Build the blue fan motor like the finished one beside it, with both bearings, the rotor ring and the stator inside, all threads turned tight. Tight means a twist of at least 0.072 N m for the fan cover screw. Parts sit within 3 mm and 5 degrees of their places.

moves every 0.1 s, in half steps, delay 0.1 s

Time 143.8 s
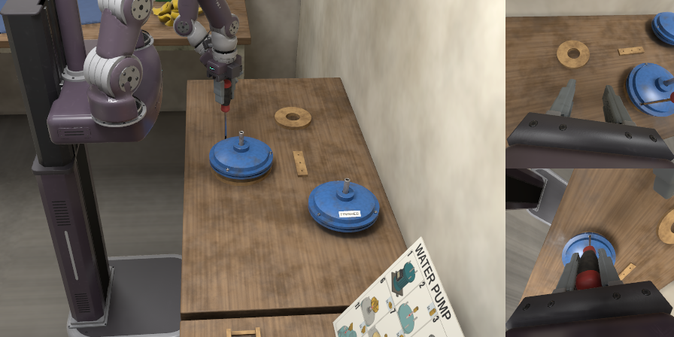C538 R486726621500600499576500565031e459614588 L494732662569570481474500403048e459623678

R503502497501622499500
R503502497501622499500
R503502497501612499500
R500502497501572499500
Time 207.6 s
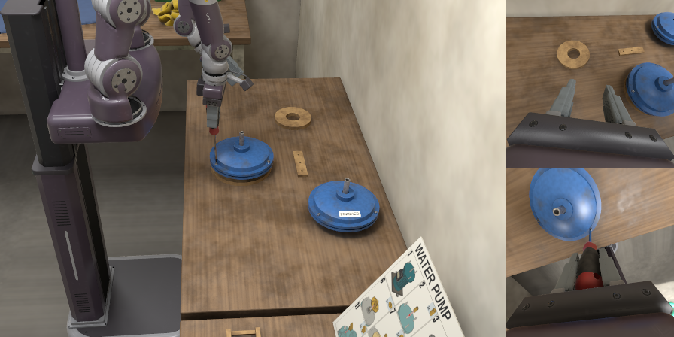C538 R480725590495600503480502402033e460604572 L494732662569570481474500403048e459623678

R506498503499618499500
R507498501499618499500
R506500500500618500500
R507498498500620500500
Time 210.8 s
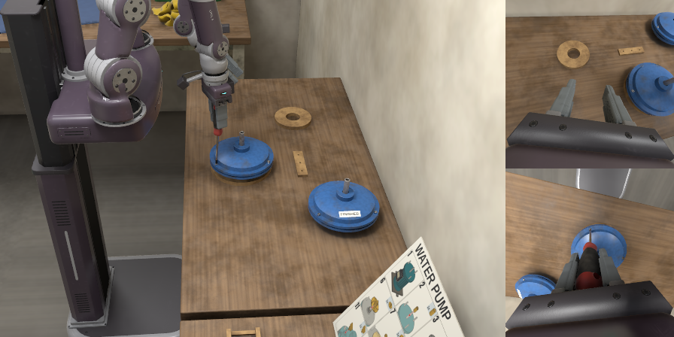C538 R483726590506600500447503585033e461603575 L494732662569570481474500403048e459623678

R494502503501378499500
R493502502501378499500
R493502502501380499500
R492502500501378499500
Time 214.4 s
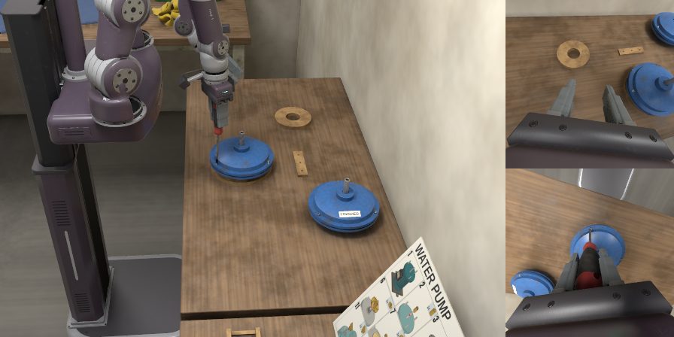C538 R484725589506600499460503592033e460603574 L494732662569570481474500403048e459623678

R497498489501620499500
R494498489499620499500
R493498490499620499500
R490498493500618500500
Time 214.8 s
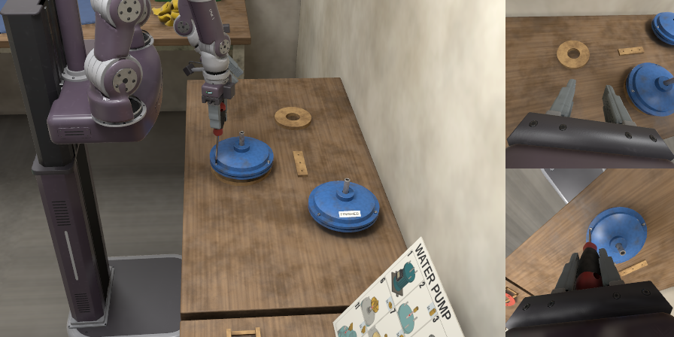C538 R483725587503600495545503589033e459604573 L494732662569570481474500403048e459623678

R490498496501620499500
R490498496499620499500
R489500497499612499500
R493504499500570500500
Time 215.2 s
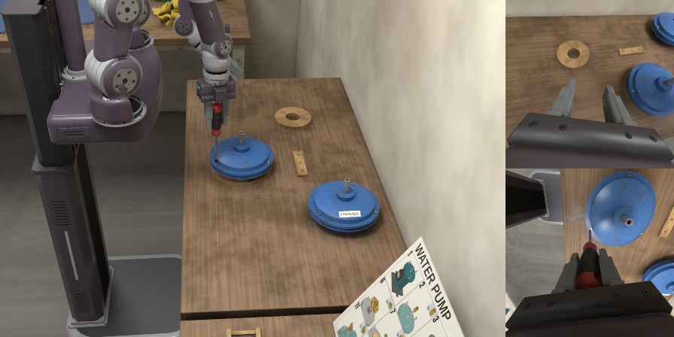C538 R482725587498600494597503523033e459605572 L494732662569570481474500403048e459623678

R496506499500518500500
R500506497500456500500
R504504498501408501500
R507502498501386501500
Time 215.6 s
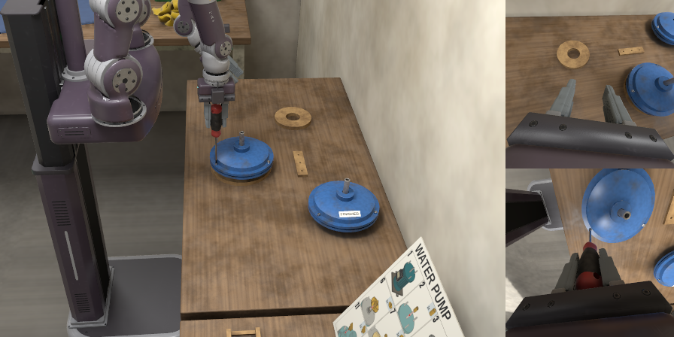C538 R481726587499600494599502516033e459605573 L494732662569570481474500403048e459623678

R506502500501380501500
R506502503501380501500
R504502504500380500500
R503502506500378500500
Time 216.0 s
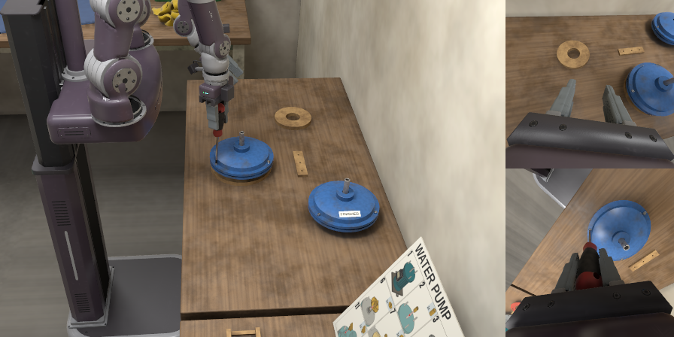C538 R483726587503600495554503584033e459605573 L494732662569570481474500403048e459623678

R503502506500378500500
R500502506500380500500
R500502506500380500500
R497502506500378500500
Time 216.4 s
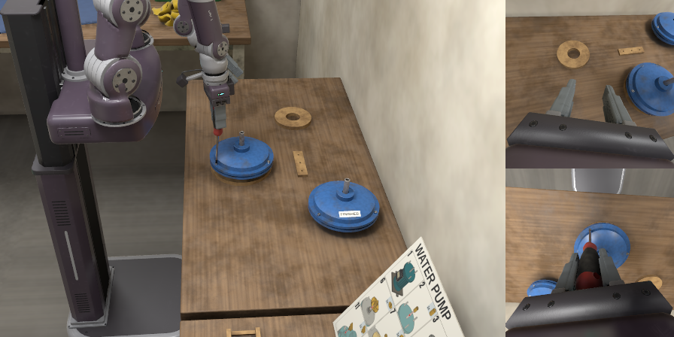C538 R483726590506600500459502591033e460604574 L494732662569570481474500403048e459623678

R496502504500380500500
R494502503500380497500
R494502503500380497500
R493502502501378499500
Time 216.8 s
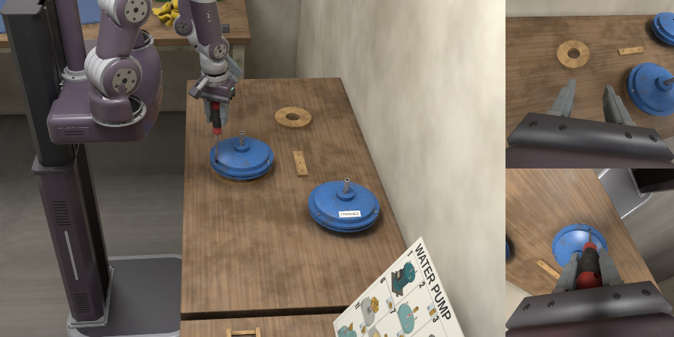C538 R482726591503600504404502527033e461603574 L494732662569570481474500403048e459623678

R493502499501380499500
R491502497503378497500
R493502496503380497500
R494502495503380497500
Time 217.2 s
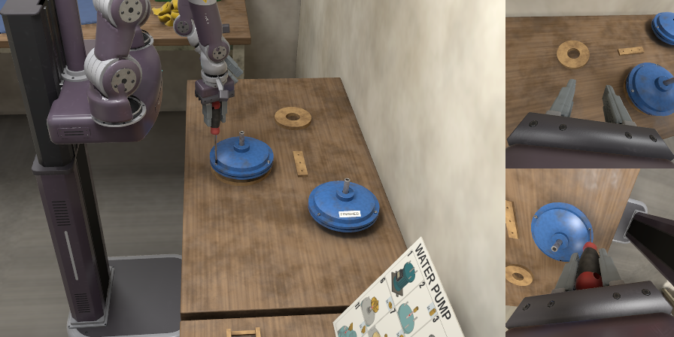C538 R480726591498600506417502444033e461604572 L494732662569570481474500403048e459623678

R496502496501380499500
R497502494503378500500
R497502494504386498500
R497502494504428498500
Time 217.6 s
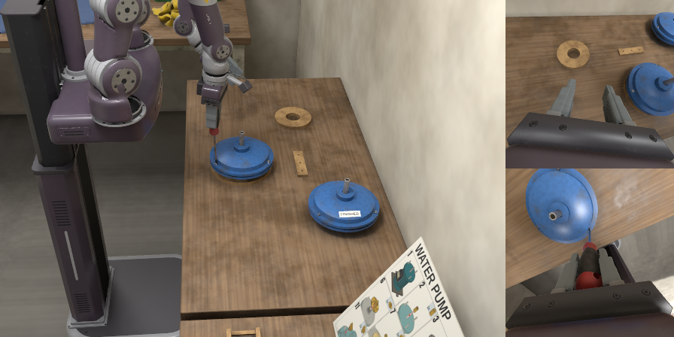C538 R479726589494600502489501401033e460605572 L494732662569570481474500403048e459623678

R499502499504470498500
hold
hold
R500498503503504500500
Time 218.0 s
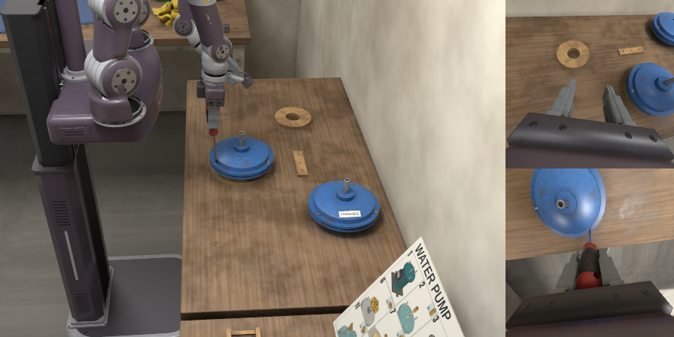C538 R479726589494600501511502401033e459605571 L494732662569570481474500403048e459623678

R500492503503506500500
hold
hold
R499496499
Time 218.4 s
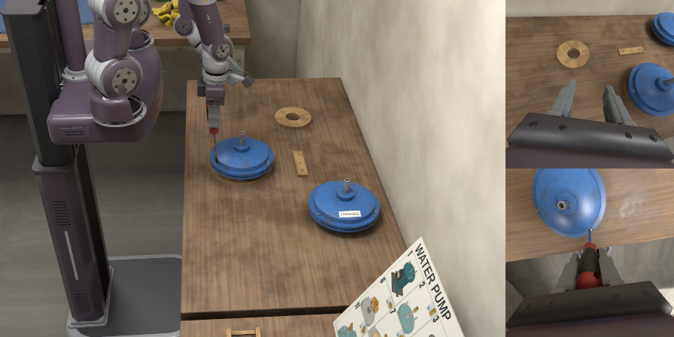C538 R479725589494600502508503400033e459605571 L494732662569570481474500403048e459623678

hold
hold
hold
R499500501500550500500
R502500504500598500500e507496504 Le499500499
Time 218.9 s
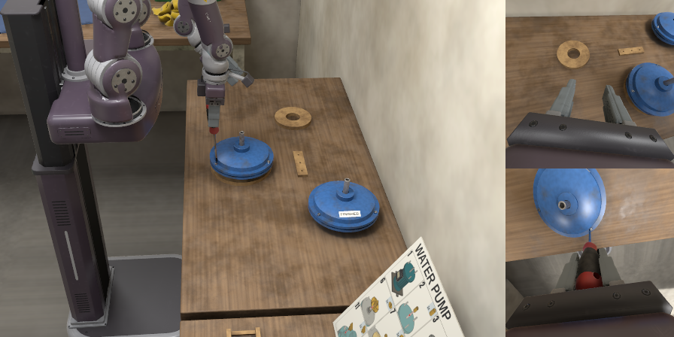C538 R479725589494600502508503400033e459604571 L494732662569570481474500403048e459623678

R503500506500618500500
R504500504499618499500
R506500503499616499500
R507498501500618500500
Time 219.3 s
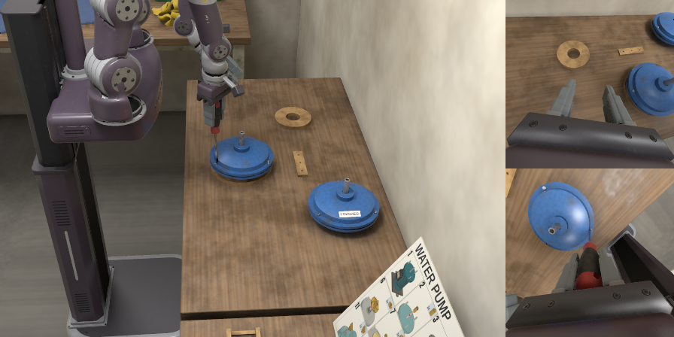C538 R480725591498600506435503424033e460604572 L494732662569570481474500403048e459623678

R507498498500618500500
R508498497500620500500
R507498496499618499500
R505498494499618499500
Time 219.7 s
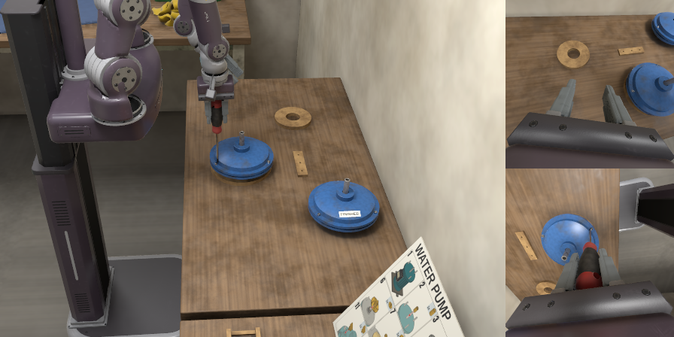C538 R482725591503600506400503500033e461603573 L494732662569570481474500403048e459623678

R503498491500620500500
R501498490500618500500
R501498490500620500500
R500498489500620500500
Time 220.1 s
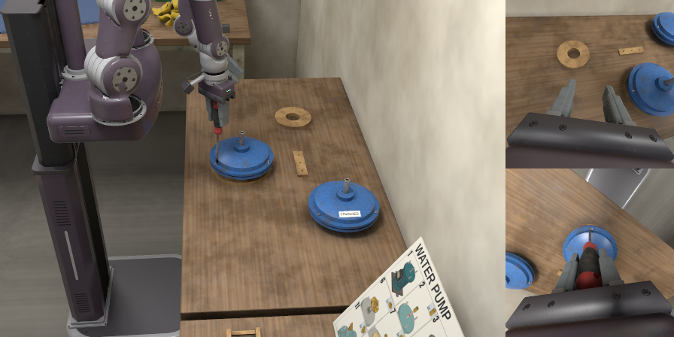C538 R484725590506600501435503576033e461602574 L494732662569570481474500403048e459623678

R498498490499620499500
R495498490499620499500
R493498490499620499500
R493498490501620499500
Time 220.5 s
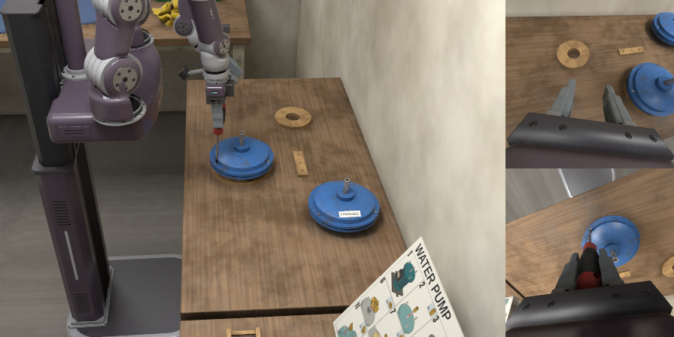C538 R484725588505600496517503599033e459604574 L494732662569570481474500403048e459623678

R491500492501620499500
R490498493500618500500
R489498497500620500500
R490500499499612499500
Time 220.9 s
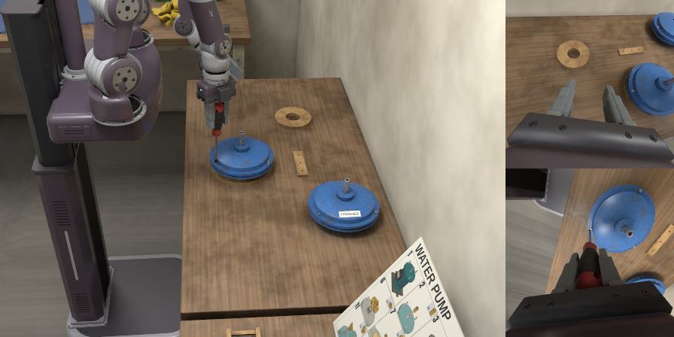C538 R482725587500600494586503550033e459604572 L494732662569570481474500403048e459623678

R493504499499570499500
R496506499500518500500
R501504499501454501500
R504504498501406501500
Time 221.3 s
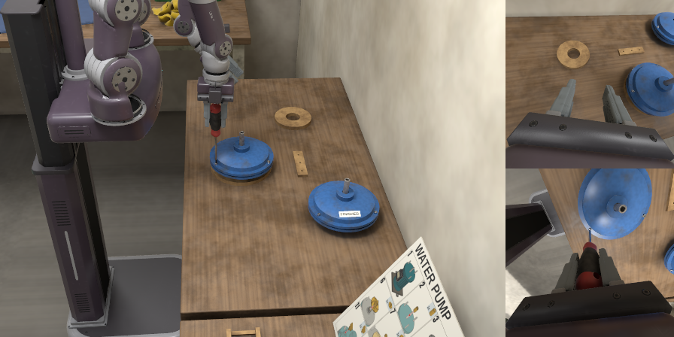C538 R481726587498600494600502501033e459605573 L494732662569570481474500403048e459623678

R506502500501384501500
R506502500501380501500
R504502501500380503500
R506502503499378501500
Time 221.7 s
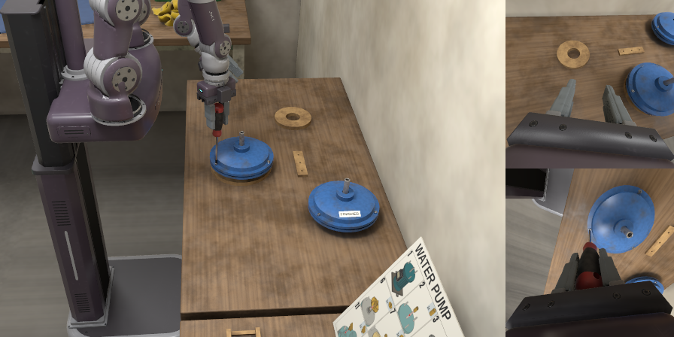C538 R483726587502600495572502569033e459605573 L494732662569570481474500403048e459623678

R503502503500378500500
R502502504500378500500
R500502506500380500500
R500502506499380499500
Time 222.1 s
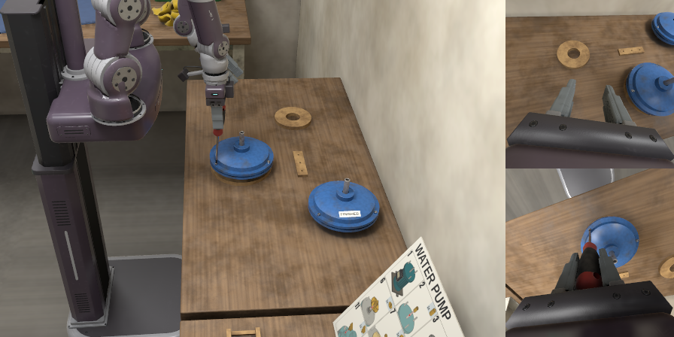C538 R484726589505600498493502600033e460604574 L494732662569570481474500403048e459623678

R497502506499380499500
R497502506499378499500
R496502504500378500500
R496502502501380499500
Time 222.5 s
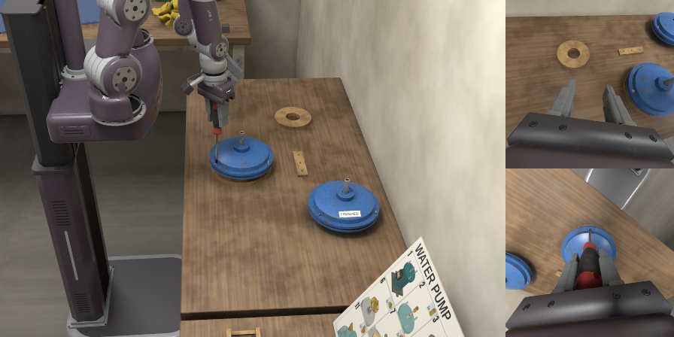C538 R483726591505600503419502559033e462603575 L494732662569570481474500403048e459623678

R493502499503378497500
R493502499503378497500
R493502499501378496500
R494502497501380496500
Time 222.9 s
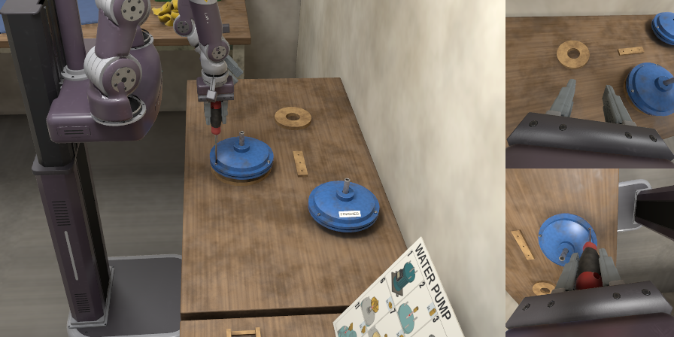C538 R481726591500600506403501476033e461603573 L494732662569570481474500403048e459623678

R496502496503378497500
R496502493504378498500
R496502493504378498500
R497502494503388497500
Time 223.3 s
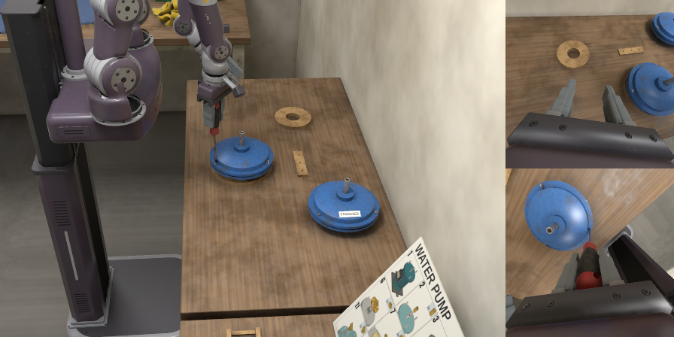C538 R480726590495600504446501416033e460605572 L494732662569570481474500403048e459623678

R497502497503426497500
R500502500504470498500
hold
hold
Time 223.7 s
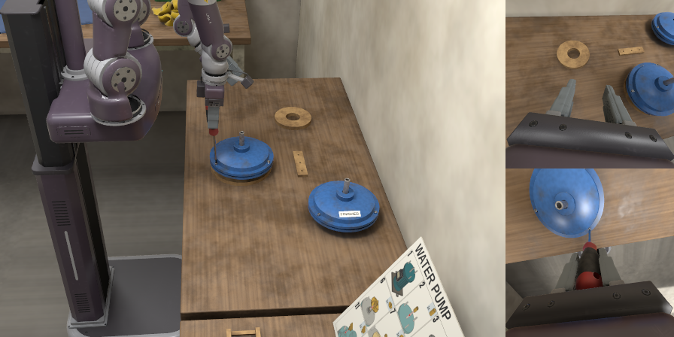C538 R479726589494600501507501400033e459605572 L494732662569570481474500403048e459623678

R500498503504502498500
R500492503504504498500
R500492503504504498500
hold
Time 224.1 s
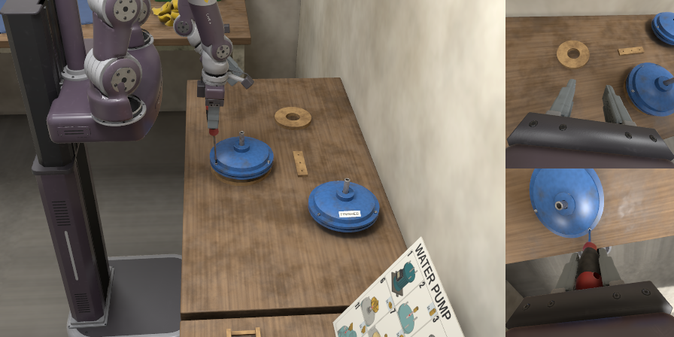C538 R479725589494600501506501400033e459605571 L494732662569570481474500403048e459623678

hold
hold
R499498501500548500500
R502498504500596500500
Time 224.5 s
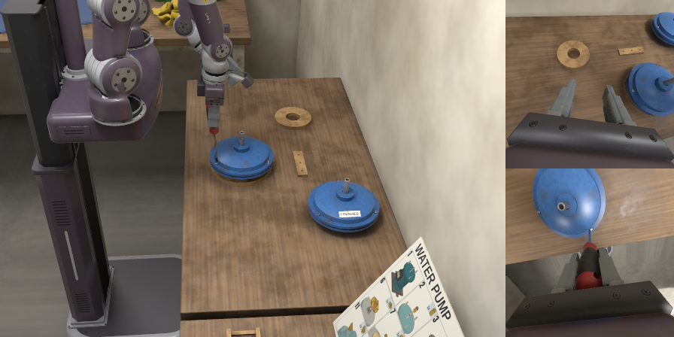C538 R479725590495600503505503400033e459604571 L494732662569570481474500403048e459623678

R503498506499616499500
R506498505497616500500
R506498503500620500500
R508500500500620500500
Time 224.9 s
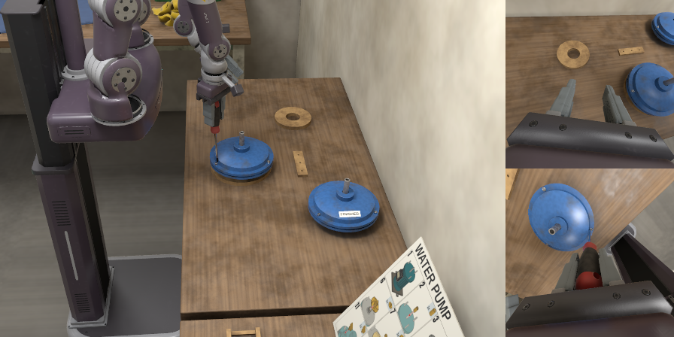C538 R480725591497600505443503418033e459604571 L494732662569570481474500403048e459623678

R507500498500620500500
R508498497499618499500
R505498494499618499500
R505498494500620500500
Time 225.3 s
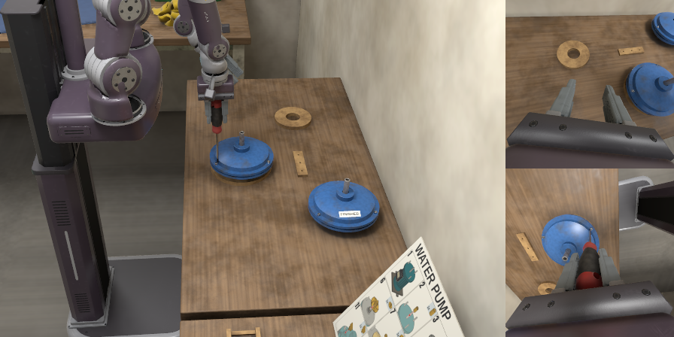C538 R482725591503600505400503502033e460603573 L494732662569570481474500403048e459623678

R504498493500618500500
R503498491500620500500
R501498490499620499500
R500498489499618499500
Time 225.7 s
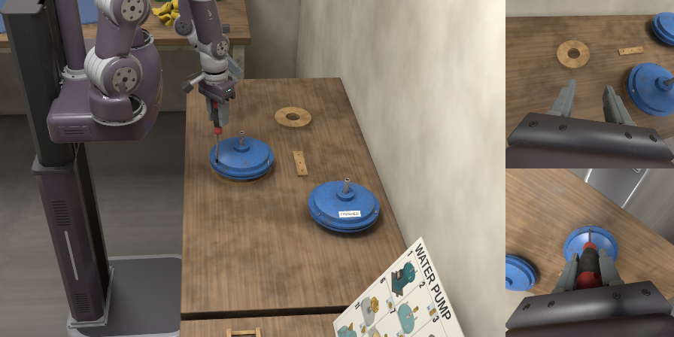C538 R484725590505600501438503578033e460603574 L494732662569570481474500403048e459623678

R497498489499618499500
R494498489500620500500
R493498490501620499500
R494498492500620497500
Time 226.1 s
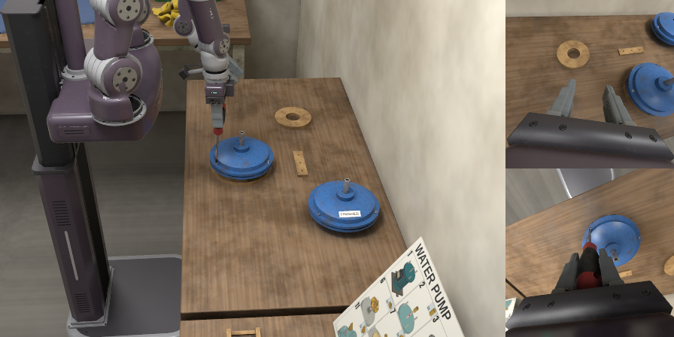C538 R483725588504600496520503598033e459604573 L494732662569570481474500403048e459623678

R491498492499618499500
R489500495500620500500
R489498497500618500500
R490498499500610500500
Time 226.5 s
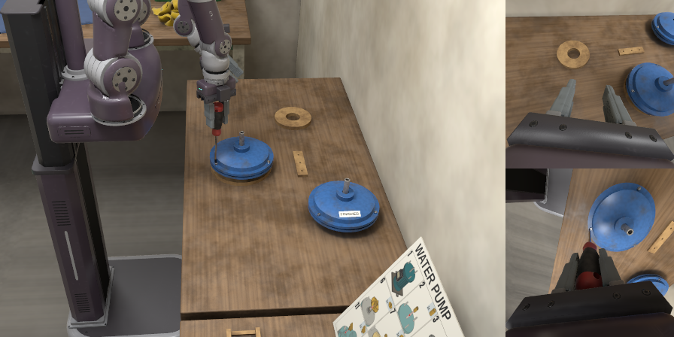C538 R482725587500600494588503547033e458605572 L494732662569570481474500403048e459623678

R493504499500568500500
R499508499500518500500
R501508499501456499500
R506508497501406499500
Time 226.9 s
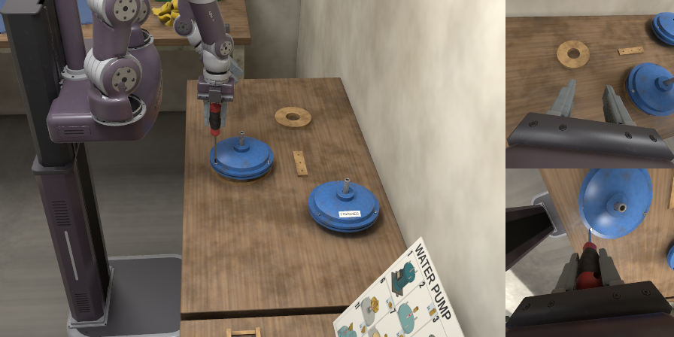C538 R481725587496600494600504498033e459605572 L494732662569570481474500403048e459623678

R507508498501384499500
R508508500500380500500
R507508501500378500500
R507508501500376500500
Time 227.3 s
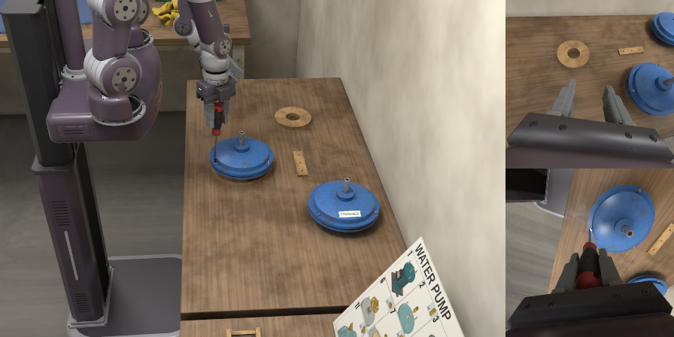C538 R482725587501600494582503558033e459605572 L494732662569570481474500403048e459623678

R506508503500378497500
R504508504500380497500
R504508504499378499500
R502508504499376499500
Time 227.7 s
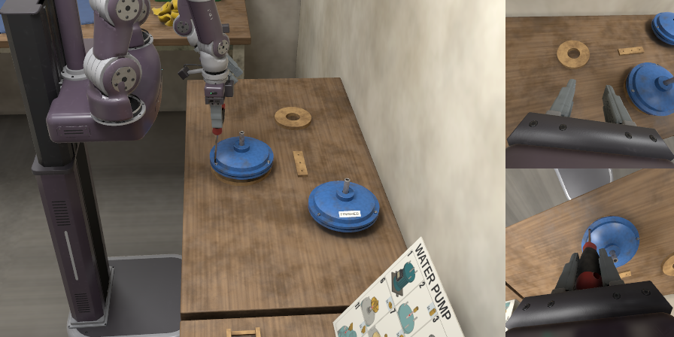C538 R483725589505600498498502600033e459604573 L494732662569570481474500403048e459623678

R500508503500378497500
R499508504500380497500
R499508504501380499500
R497508503503376497500
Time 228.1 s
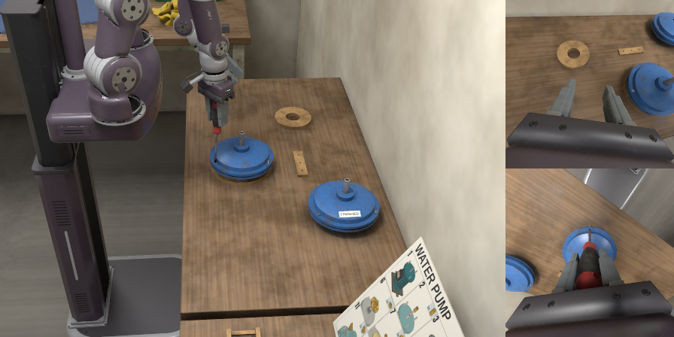C538 R483725590504600502422502563033e461603574 L494732662569570481474500403048e459623678

R494508500503378497500
R494508500504378496500e503506500 Le499500499
R491506497503380497500e501508499
R493506496503378497500e500508497
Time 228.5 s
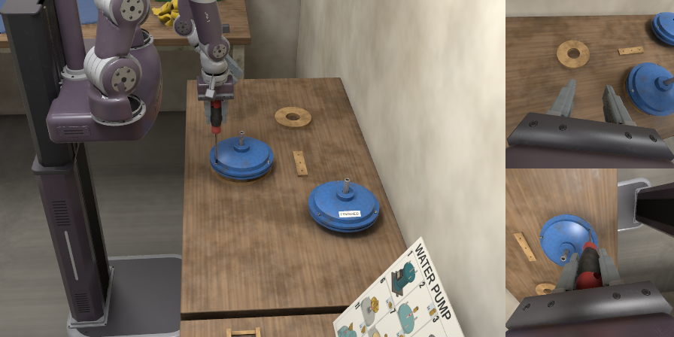C538 R481725591500600506402501480033e461603573 L494732662569570481474500403048e459623678

R493506496503378497500 Le506500503
R497504494503378497500
R497504494503378497500
R498504493503386497500
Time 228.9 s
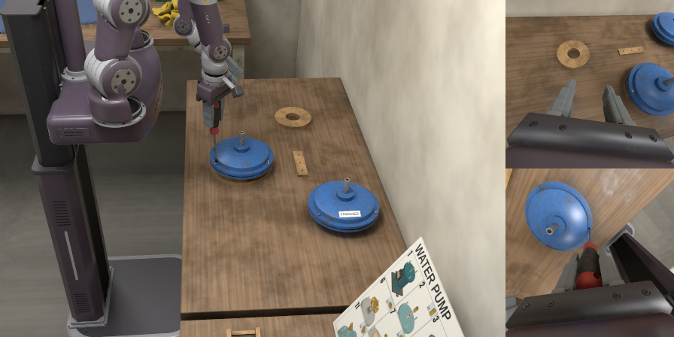C538 R479725590495600504453501412033e461604572 L494732662569570481474500403048e459623678

R498504496503426497500
R500504500504470498500
hold
R501502501504498498500
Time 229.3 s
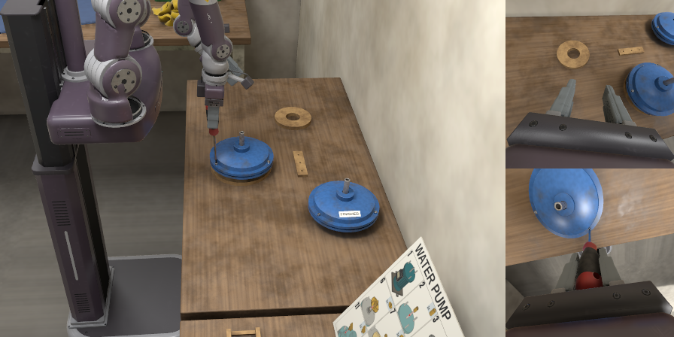C538 R479726589494600501504501400033e460605572 L494732662569570481474500403048e459623678

R499500501504496498500
R500494500504488498500
R500488500504478498500
R500488500503478500500
